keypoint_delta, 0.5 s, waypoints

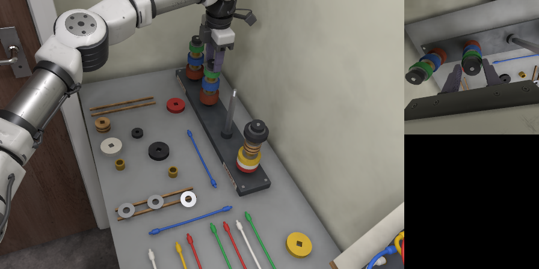R 77 574 797, 0 100 1, 38 1 -92, 44. Base. Camera 1555, 6 74 67, 100 -8 0

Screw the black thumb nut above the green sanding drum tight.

R500500500509499479492499520 B500500500
